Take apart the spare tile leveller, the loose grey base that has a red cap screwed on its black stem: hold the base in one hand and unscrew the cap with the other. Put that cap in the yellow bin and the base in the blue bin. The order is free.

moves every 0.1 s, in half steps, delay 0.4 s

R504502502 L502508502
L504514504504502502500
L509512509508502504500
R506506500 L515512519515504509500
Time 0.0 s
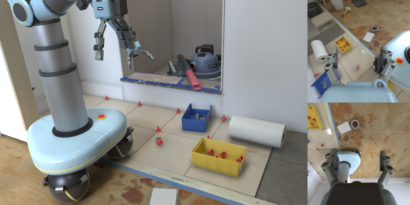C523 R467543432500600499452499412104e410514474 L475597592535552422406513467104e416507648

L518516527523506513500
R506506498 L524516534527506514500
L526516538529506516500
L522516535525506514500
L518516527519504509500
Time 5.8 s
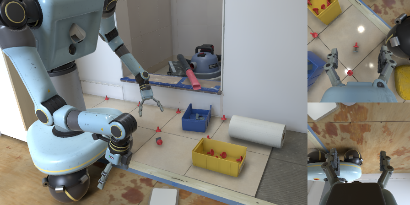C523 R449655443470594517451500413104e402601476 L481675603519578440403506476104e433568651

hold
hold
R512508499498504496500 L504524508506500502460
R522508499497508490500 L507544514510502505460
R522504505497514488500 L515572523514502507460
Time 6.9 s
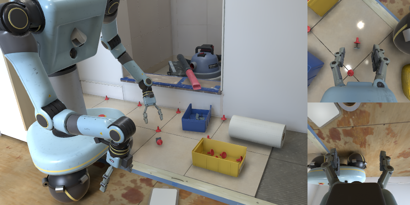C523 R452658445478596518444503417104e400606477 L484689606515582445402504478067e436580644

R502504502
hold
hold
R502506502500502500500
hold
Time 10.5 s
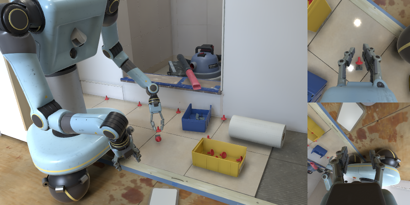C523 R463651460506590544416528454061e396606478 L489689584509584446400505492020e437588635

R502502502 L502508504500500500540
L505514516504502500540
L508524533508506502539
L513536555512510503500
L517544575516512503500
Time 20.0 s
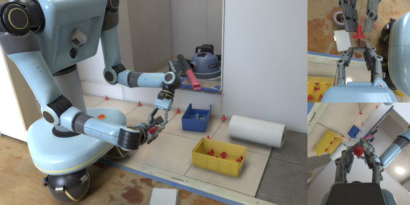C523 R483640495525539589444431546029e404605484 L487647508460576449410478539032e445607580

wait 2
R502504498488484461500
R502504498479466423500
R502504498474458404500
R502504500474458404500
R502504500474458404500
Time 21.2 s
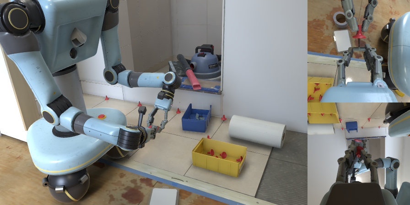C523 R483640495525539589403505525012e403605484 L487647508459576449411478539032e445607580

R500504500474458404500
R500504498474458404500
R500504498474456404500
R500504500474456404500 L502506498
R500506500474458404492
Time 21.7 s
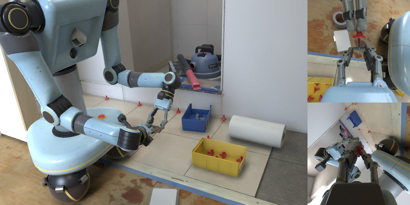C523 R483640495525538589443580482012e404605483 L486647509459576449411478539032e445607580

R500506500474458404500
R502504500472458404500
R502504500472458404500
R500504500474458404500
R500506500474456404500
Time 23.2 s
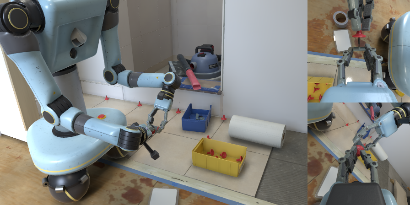C523 R483640495525539589570429512010e404605483 L486648508460576449410478539032e445607580

R502504500512518541500
R502504500521534577500
R502506498526542596500
R502504498528544600500
R502504500528544600500
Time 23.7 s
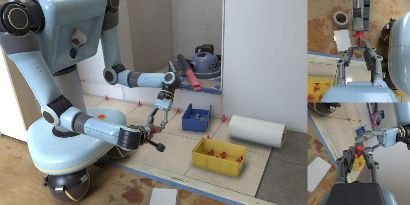C523 R482640495524539589549416524023e404605483 L487647508460576449410478538032e445607580

R504504500528544600500
R504506500528544600500
R502506500526544600500
R502504500526544600500
R502504500528544600500
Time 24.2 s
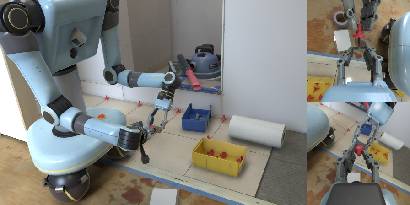C523 R482640494524539589596478484023e404605483 L487647508460576449410478539032e445607580

R502504500528544600500
R502506500528544600500
R504504500528544600500
R504504500528544600500
R502504500528544598500
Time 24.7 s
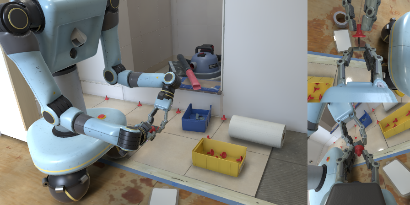C523 R482640495524539589561565455023e404605483 L487647508460576449410478539032e445607580

R502506500528544598500
R502506498528542600500
R502504498528542600500
R502504500526544600500
R502504500524542594500
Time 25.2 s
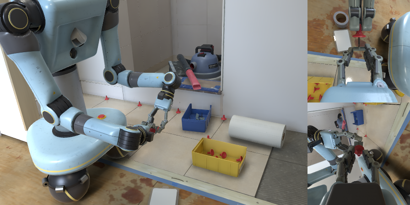C523 R482640495525538589468590470023e403605483 L487647508460576449410478539032e445607580

R504504500516526559500
R502506500507510522500
hold
R502504500500500500484
hold
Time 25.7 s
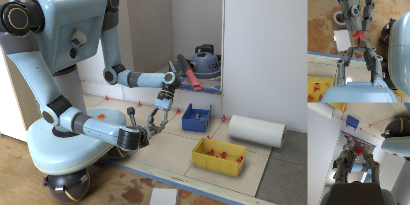C523 R482640495525539589406531513023e403605483 L487647508460576449410478539032e445607580

hold
hold
R502506500498498494500
R502504500490482459496
R502504500479466425500
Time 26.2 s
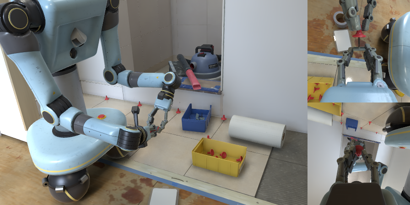C523 R482640495525539589404521518012e403605483 L487647508460576449410478539032e445607580

R502504500474458406500
R502504500474458402500
R502504500474456400500
R502504500472456400500
R502504500472456402500
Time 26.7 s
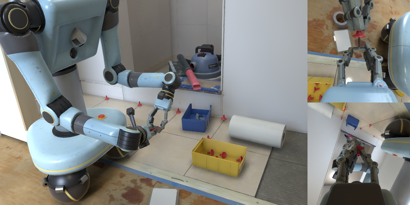C523 R482640494525538589413548504010e403605483 L487647508460576449410478539032e445607580

R502504500472456402500
R502504500474456402500
R502504500474456402500
R500504500474456400500
R500504500472456400500
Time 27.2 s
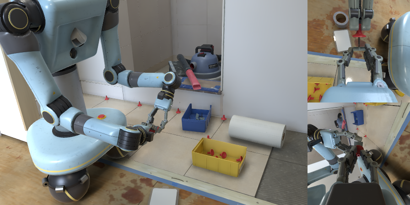C523 R482640494525538589489592463010e403605483 L486647508459576449410478539032e445607580

R500506500472456402500
R502506500472456402500
R502506500474456402500
R500504500474456402500
R500504500472456402500
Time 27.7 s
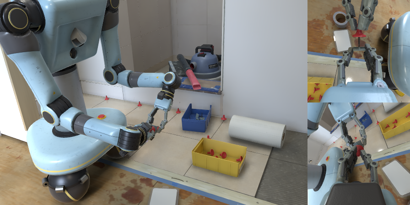C523 R482640494524538589576549458010e404605483 L486647508459576449411478539032e445607580

R500506500472456400500
R500506500472456400500
R500506500475460408500
R500506500483474443500
hold
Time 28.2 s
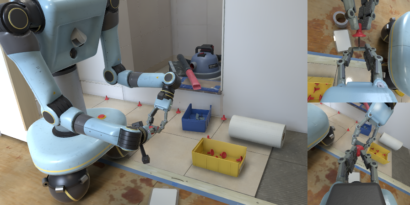C523 R483640494524539589591459493010e404605483 L486648508460576449411478539032e445607580

R502506500498498498500
hold
hold
R500506500500500502513
hold
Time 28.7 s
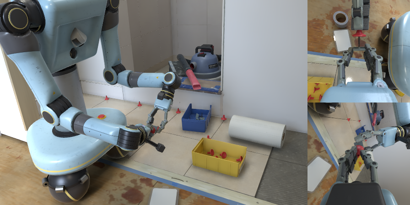C523 R482640494525539589548415524010e403605483 L486648508460576450410478539032e445607580

R502506500500500500500
hold
R504504500502504506500
R502504500512518541500
R502504500521534577500
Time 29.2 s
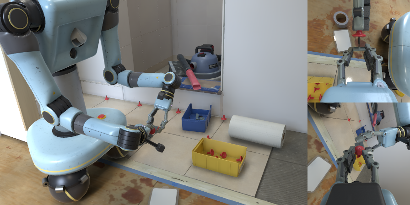C523 R482640494524539589548416524023e403605483 L487647508460576449410478539032e445607580

R502504498526542596500
R504504498526544598500
R504504500528544600500
R504504500528544600500
R502506500528544600500
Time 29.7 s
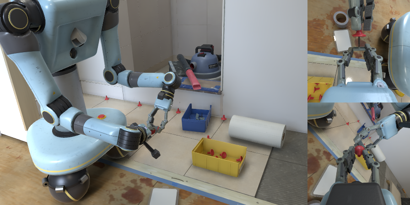C523 R482640494524539589578437506023e403605483 L487647508460576449410478539032e445607580

R502506500526544600500
R502506500526544600500
R502504500528546598500
R502504500528546598500
R502504500528544600500
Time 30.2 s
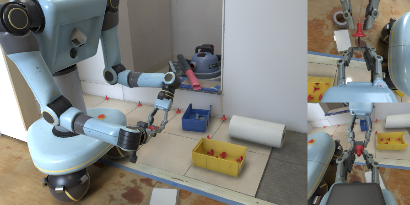C523 R482640494524539589590525465023e404605483 L487647508460576449410478539032e445607580

R504504500528544600500
R502506500528544600500
R502506500528544600500
R502506500528544600500
R502504498526544598500
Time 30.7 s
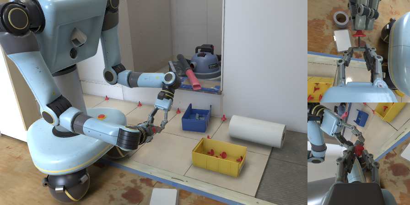C523 R482640494525539589517588456023e403605483 L487647508460576449410478539032e445607580

R502504498526544598500
R502504500528544600500
R502506500526542594500
R504504500516526559500
R502504500507510522500
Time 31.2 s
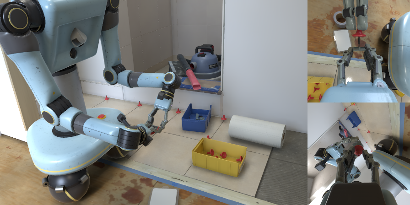C523 R482640494525540588428569489023e403605483 L487647508460576449410478539032e445607580

hold
R502506500500500500484
hold
hold
hold
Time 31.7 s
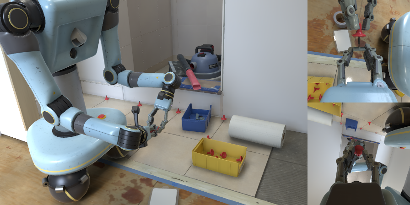C523 R482640494524539589404521517023e404605483 L487647508460576449410478539032e445607580

hold
hold
R502504500498498494496
R502504498488484459500
R502504498479466425500
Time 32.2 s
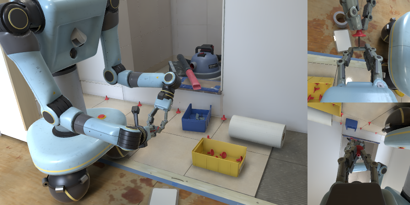C523 R482640494524539589404522517011e404605483 L487647508460576449410478539032e445607580

R502504498474458406500
R502504498474456402500
R502504498474456400500
R502504498472456402500
R502504498472456402500
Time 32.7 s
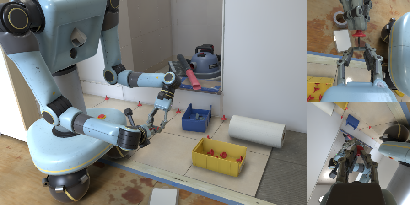C523 R482640494525540588417556498010e403605483 L487647508460576449410478539032e445607580

R502504498472456402500
R502504498472456402500
R500502498472456402500
R500502498472454402500
R500504498472454400500
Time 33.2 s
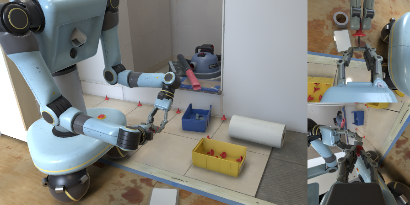C523 R482640494525539589499592460010e403605483 L486647508460576449410478539032e445607580

R502504498474456400500
R500504498474456402500
R500502498472456402500
R500502498472456402500
R500504498472456402500
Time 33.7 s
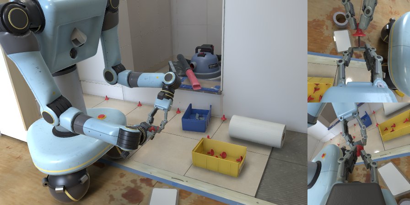C523 R482640494525539589577548457010e403605483 L486647508459576449411478539032e445607580

R500504498474456402500
R502504498474456402500
R502504498473458408500
R502504500484474441500
R502504500493490478500
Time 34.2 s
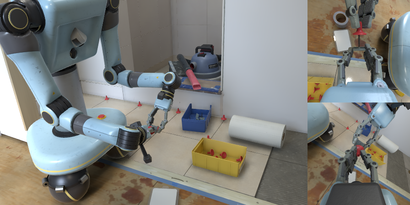C523 R482639493525539589587451498010e403605483 L486648508460576449410478539032e445607580

R502506500
hold
R502504498
R499500490
R497496480 L502506502
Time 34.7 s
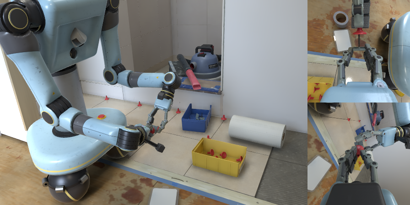C523 R482639493525539589547415524010e403605482 L487648508460576449410478539032e445607580

R495494476 L507510514502502498500
R495494476 L512516531504504496500
R499498486 L523522555506508492500
L531526576511512487500
L539530590513512485500
L542530597515514483500
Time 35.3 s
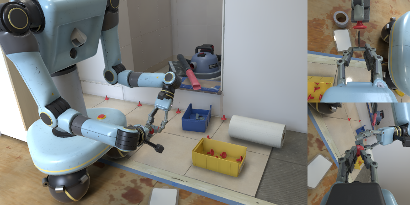C523 R481638490524539589547415525010e402605480 L487648510460577450410479539032e445607581

R502504500502500500500 L544530599515514483500
R504502502504502500500 L544530599515514483500
R504502504506502502500 L544530599515514483500
R506500506510502503500 L546530599515514483500
R506498508514502503500 L546530599515514483500
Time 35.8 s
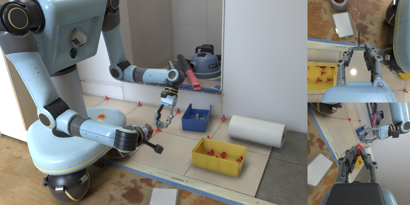C523 R481637488524539589547415524010e402605478 L495653530465585461412485545032e451606596

R507498510516502505500 L546532599515514483500
R507496512516504505500 L546532599515514483500
R509496515518504505500 L548532597515512483500
R509496515520504503500 L548534597515512483500
R509496515520504505500 L550534597515512483500
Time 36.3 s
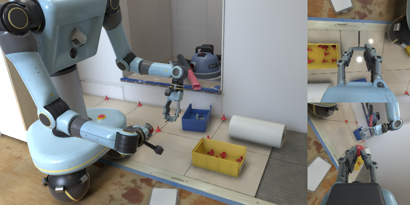C523 R481636489525533591549415517010e402605478 L507659556476594476416492554032e458600614

R509494515520504505500 L550536599515514483500
R509494515520504505500 L550536599515514483500
R509496513520504505500 L550538599515512481500
R509496513520504505500 L552540597515512481500
R507494514520504505500 L552542599515512481500
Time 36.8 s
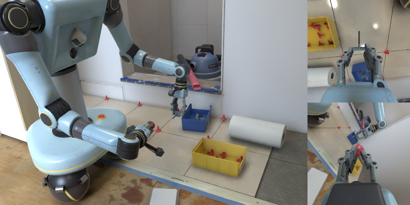C523 R483634493527519595553415502010e404605478 L519666582489599491422497562032e462593627

R507494514520504505500 L554544599515512481500
R507496512520504505500 L554548599515512481500
R509496513520504505500 L554552599517510481500
R509496513518504503500 L554558597517510481500
R509496515518504503500 L546568601517510483500
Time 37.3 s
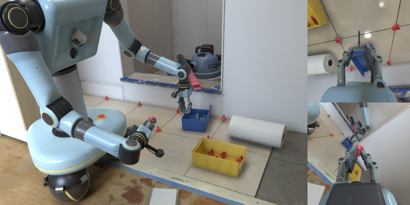C523 R484631497529503596556419485010e405605479 L531675608504600504430500571032e466588633

R509496513518504505500 L530580604517506487500
R507496510518502505500 L508588603519502491500
R508500508514502503500 L491580586516498497500
R508500506510502503500 L478568571514496503500
R506502504508502502500 L470558562
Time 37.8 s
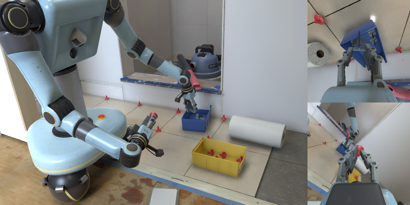C523 R486629500532487594558425470010e406605481 L543687631521596515439501579032e471590629

R504502504 L469552554508494508500
R502504502504500502500 L469546552
hold
R504506498500500500500 L471538552505492510500
hold
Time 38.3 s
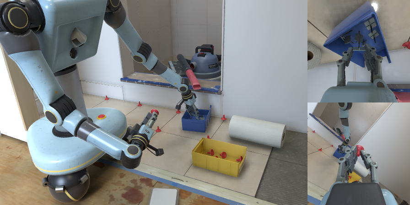C523 R487627502535477591560431460010e407604482 L546698640531593522443500582032e479593618

hold
R502506500
hold
L471540554
hold
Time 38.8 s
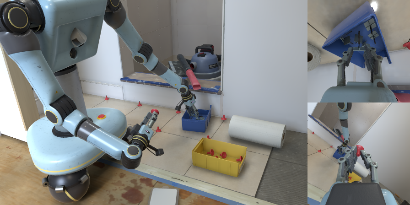C523 R487627503535476591560431459010e407604482 L546699640531593522443499582032e480593617

L471538554
L469538556
hold
hold
L469540554505492510520
hold
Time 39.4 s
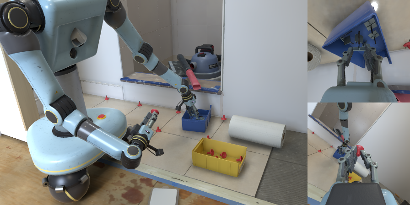C523 R487627503535476591560431459010e407604482 L547699640531593522443499582032e480593616

hold
hold
hold
hold
hold
hold
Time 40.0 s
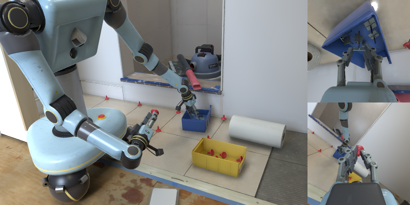C523 R487627503535476591560431459010e407604482 L547699640531593522443499582032e480593616

L473530548503494510500
L477516543499494510500
L483490519491498511500
L485462485481502513500
L481442451473506512500
